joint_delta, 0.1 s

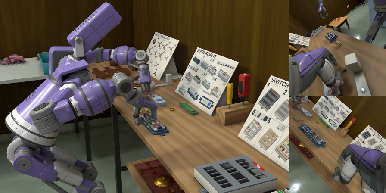R joints 136 129 -80 130 104 -72 -12, 288 -438 128, 0 0 -100, 97 23 0, 7, tips 18 31 107, 18 63 108, 6 43 74, -10 40 66. L joints 119 54 -86 94 119 -72 -66, 500 164 36, 0 0 -100, 19 98 0, 11, tips 18 -29 107, 18 -65 108, 7 -43 74, -10 -40 65. Torso joints 290. Base. Camera -140 -1623 696, 32 89 -34, 94 -35 -3

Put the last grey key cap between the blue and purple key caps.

Rt500499500i501499500m500500499r500500500 L486507497517489519506501t500500500i500500500m500500500r500500500 B500500500
